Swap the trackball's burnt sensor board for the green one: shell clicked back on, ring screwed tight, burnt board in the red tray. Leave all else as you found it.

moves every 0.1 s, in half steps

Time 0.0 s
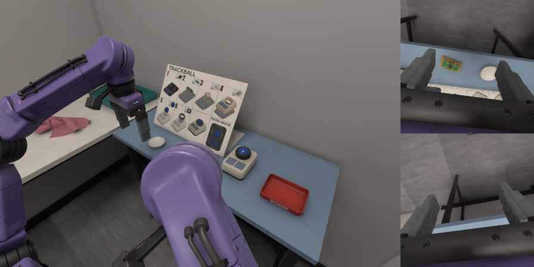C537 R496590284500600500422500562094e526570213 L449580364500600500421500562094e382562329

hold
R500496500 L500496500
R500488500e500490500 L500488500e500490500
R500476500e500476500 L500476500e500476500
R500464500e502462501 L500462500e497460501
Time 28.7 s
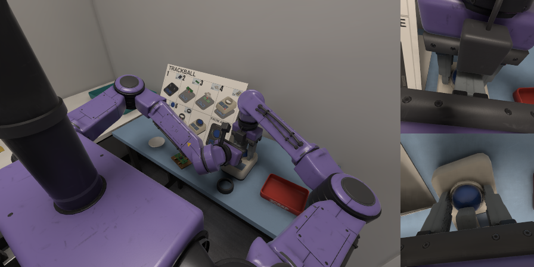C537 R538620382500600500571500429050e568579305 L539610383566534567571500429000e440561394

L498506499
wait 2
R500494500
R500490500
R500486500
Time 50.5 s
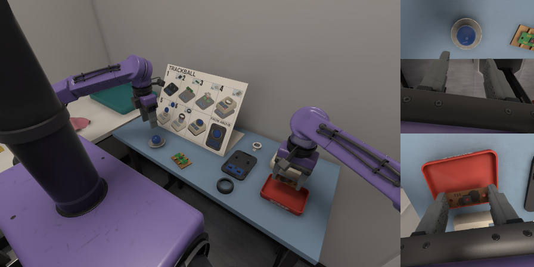C537 R565615345500600501419499558061e581555262 L447601407500600500568500427054e367566390

hold
hold
hold
R501522498
R503544499
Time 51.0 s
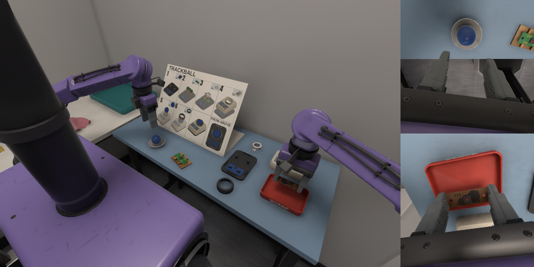C537 R565616344500600500419500558061e581556261 L446601407500600500568500427054e367566390

R503566499
R503570499
R501562498
R500548500e504522506
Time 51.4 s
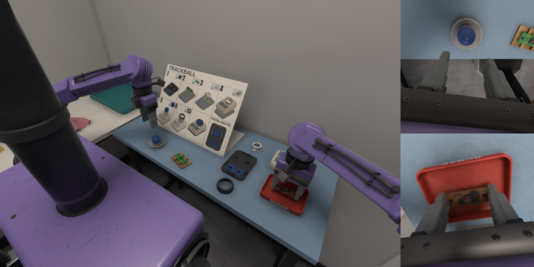C537 R566626344500600500418500558061e581559262 L447601407500600500568500427054e367566390

R500528500
R500514500500500500511
hold
hold
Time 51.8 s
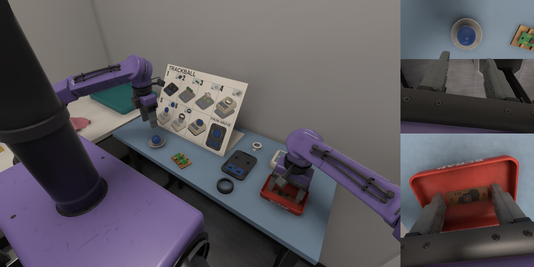C537 R566630344500600500418500558072e582561263 L446601407500600500568500427054e367566390

hold
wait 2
R500476500 L516506487
R500448500 L535514474500502500509
R503420497 L564522451500504500500
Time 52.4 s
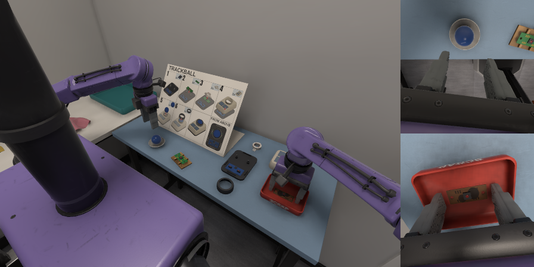C537 R566628344500600500418500558072e582560262 L447601406500600500568500427055e368566391

R508408491 L587526433500506500510
R521404476e494478467 L605528421500506500500
R534406462e495486456 L614530416500508500500
R543418451 L611540417e611498541
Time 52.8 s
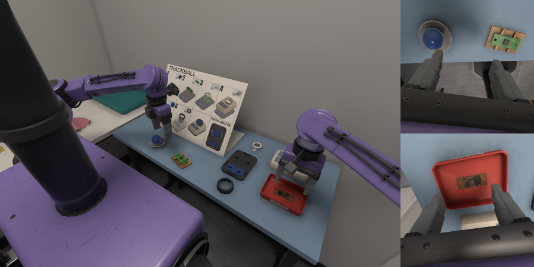C537 R568613341500600500418500558072e581556258 L463606395499600500565501424073e380563397

R545430445 L603550422501508498500e605510534
R539446454 L577556442e581522524
R530458465 L550556460
R518474479 L526542481
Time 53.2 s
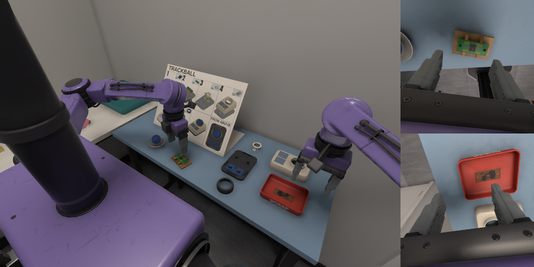C537 R574603334500600501418499558072e580556250 L476614385499600501563501422073e395565401

hold
hold
hold
hold
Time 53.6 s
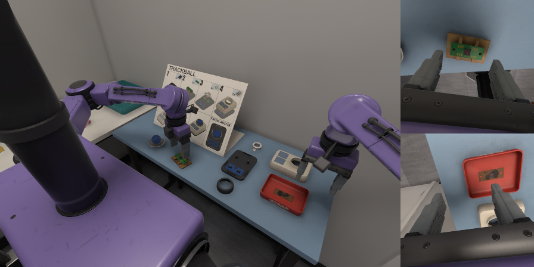C537 R576601332500600500418500558072e580556249 L478617384500600501563500422073e396567402

hold
L499516502
L499532502
L499550502
L500554500
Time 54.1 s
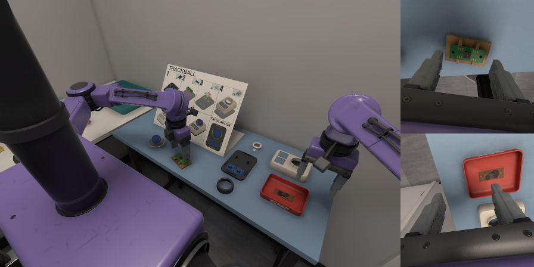C537 R576601332500600500418500558072e580556249 L478621384500600501563500422073e396569402

L500550500
L500540500
L500524500
hold
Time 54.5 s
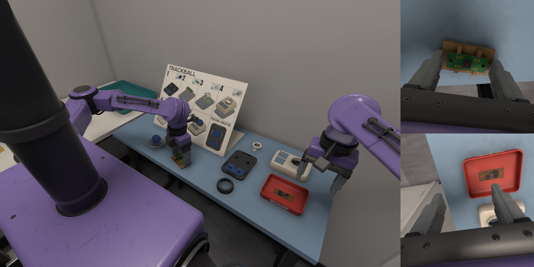C537 R575601332500600500418500558072e580556249 L478627384500600500563500422073e396572402

hold
hold
hold
L500500500500500500485
hold
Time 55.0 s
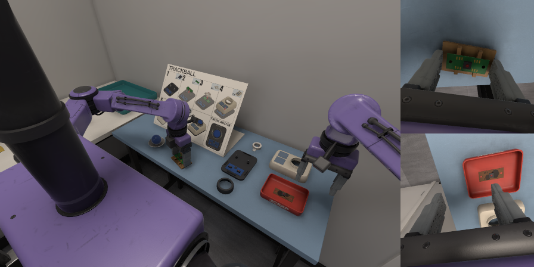C537 R575601332500600500418500558072e580556249 L478628384500600501563500422065e396572402

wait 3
L500500500500500500496
hold
hold
L500492500
L503484497
L519468482500498500500e527488503
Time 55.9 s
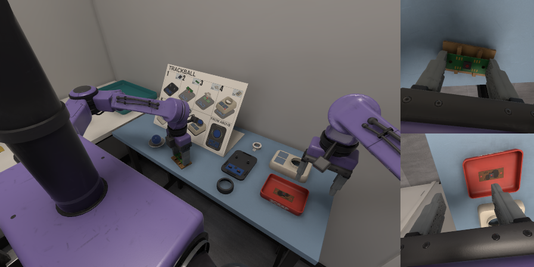C537 R575601332500600500418500558072e580556249 L478627384500600500563500422061e396572402

L542460463500496500500
L571458441500492500500
L595466430500488500500
L613474429500486500500e633472494
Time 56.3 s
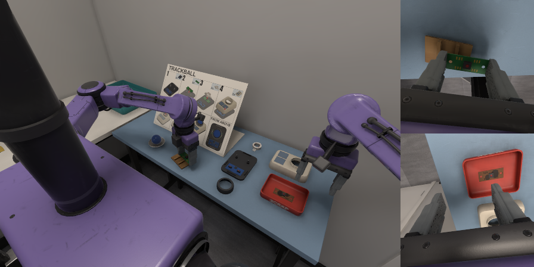C537 R575601332500600500418500558072e580556249 L486621377500600501565501424061e407567403

L625482436500484500500e640480483
L634488457499484497500
L640492477499482497500
L641496506499482497500
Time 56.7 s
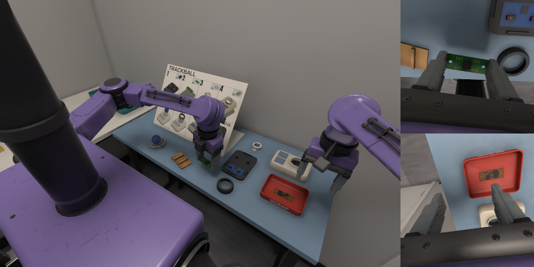C537 R576601332500600500418500558072e580556249 L504619369499600500571501429061e429564399

L638500528501482498500e611506454
L630506551501484498500e598518453
L621512563502486496500e590526452
L601518565502488496500e581528454
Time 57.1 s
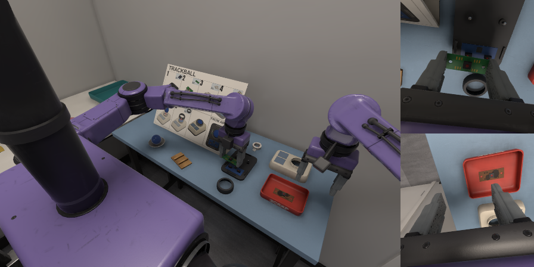C537 R576601332500600500418500558072e580556249 L527619374499600500578501437061e446566392

L580522558
L549524538
L525520524501498498500
L509514510
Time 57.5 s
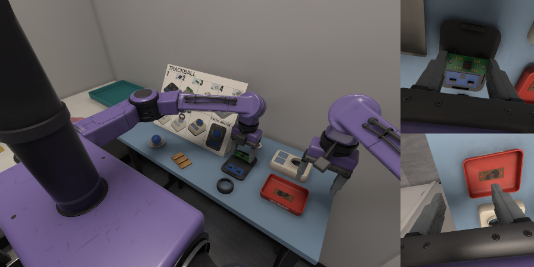C537 R576601332500600500418500558072e580556249 L537622381500600500580500440061e454569386

hold
hold
hold
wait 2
L500502500
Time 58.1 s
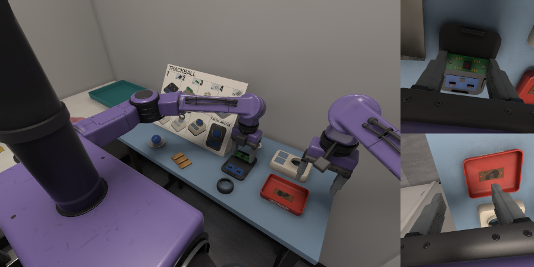C537 R576601332500600500418500558072e580556249 L538623382500600500580500440061e454569386

L500506500
L500510500
L500514500
L500514500
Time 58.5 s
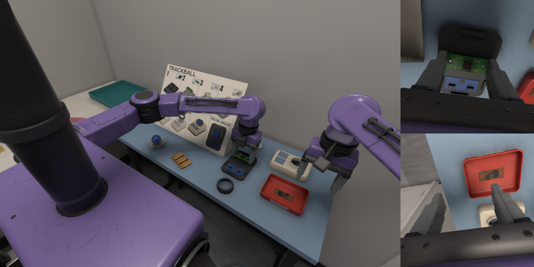C537 R576601332500600500418500558072e580556249 L538625382500600500580500440061e454570386

L498514499
L498514499
L498512499
hold
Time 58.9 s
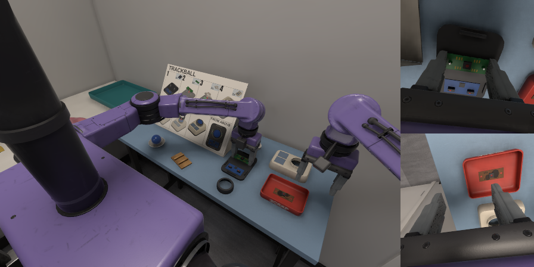C537 R576601332500600500418500558072e580556249 L538627382500600500580500440061e454571386

L500504500
hold
hold
L500502500500500500511
hold
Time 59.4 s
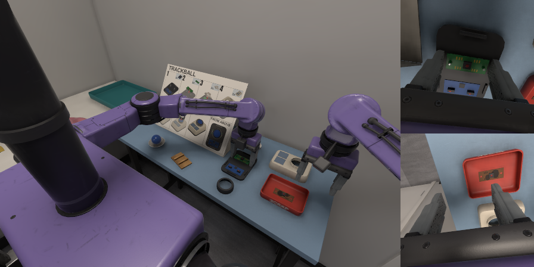C537 R575601332500600500418500558072e580556249 L538627382500600500580500440072e454571386

hold
hold
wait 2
R494504519 L500482500
R488508543 L496464500
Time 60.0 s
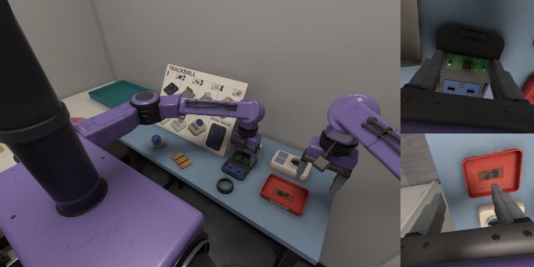C537 R575601333500600500418500558072e580556249 L538627382500600500580500440072e454571386

R480514578 L479436498e484468513
R472516606501502498492 L458420497e459460526
R467518627 L425418498
R463518638501502498493 L396428504
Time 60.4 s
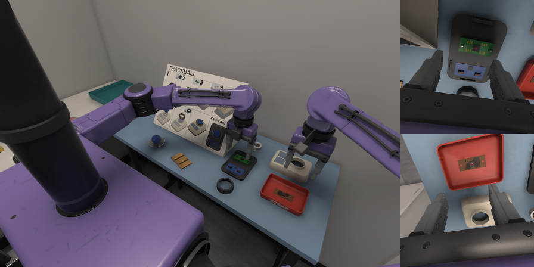C537 R572604349500600499419501559057e579551263 L531615381501600500580500440072e449566389

R461518642e473486641 L378444515
R460516644502502501495e465496639 L370456529
R460518646e456508640 L371466547
R461520647e445516640 L376472562
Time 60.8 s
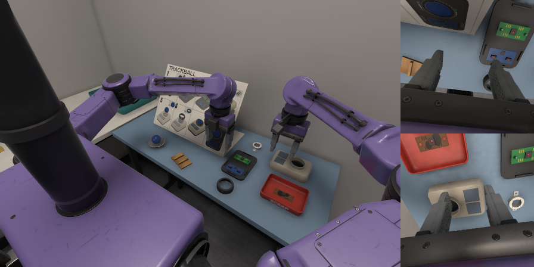C537 R566607371500600499420501559052e575549286 L512608386501600501580500440072e431560398

R460524646503502499500 L381474575
R461528642503502499500 L386476584e390502518
R462536636 L390474584e393504511
R466544625 L397474578e400506505
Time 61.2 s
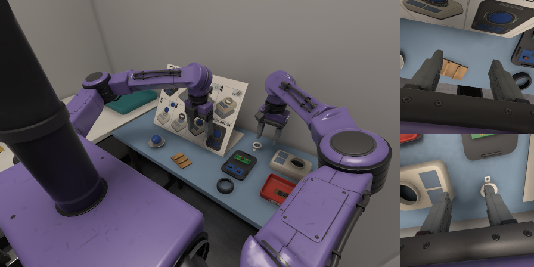C537 R560611393500600499420501560052e563553308 L494604399501600500580500440072e413560402

R474550596 L412476563
R483550565 L431480544
R492538534503502499500 L456486527
hold
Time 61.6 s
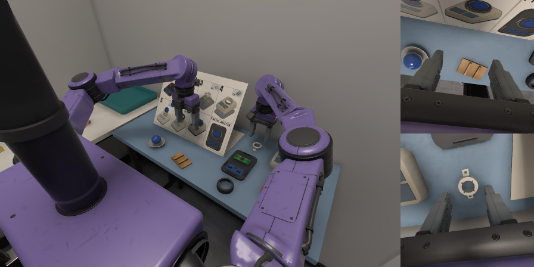C537 R557618404500600499420500560052e552561320 L484601406501600500580500440072e402560401

hold
hold
hold
hold
R500516500
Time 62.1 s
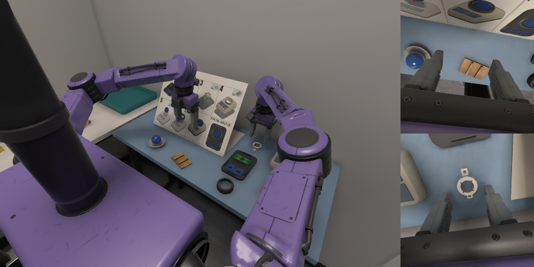C537 R557619404500600500421500561052e551561320 L483601406500600500580500440072e401560401

R500534500500498500500
R500550500
R500556500
R500548500
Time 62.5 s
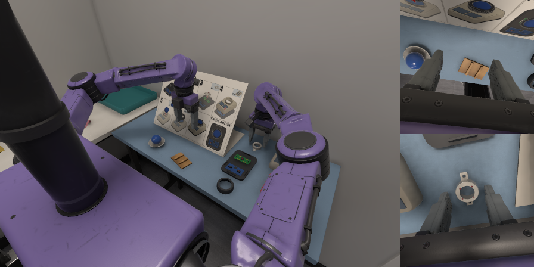C537 R557626404500600499420500560052e551564321 L484601406500600500580500440072e401560401

R500540500
R500524500
hold
hold
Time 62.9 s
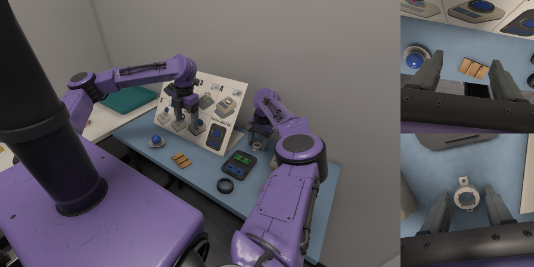C537 R557630404500600500420500560052e551566321 L484601406500600500580500440072e401560401

hold
R501500498500500500482
hold
hold
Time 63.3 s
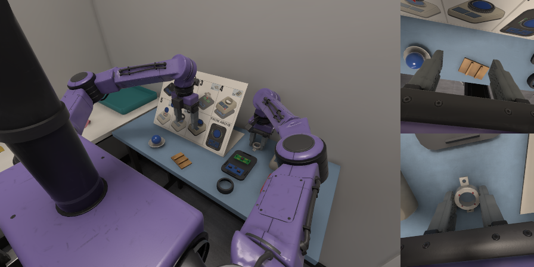C537 R557630404500600500420500560037e551566321 L484601406500600500580500440072e401560401

hold
hold
R500500500502500501496
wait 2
R500500500500500500500
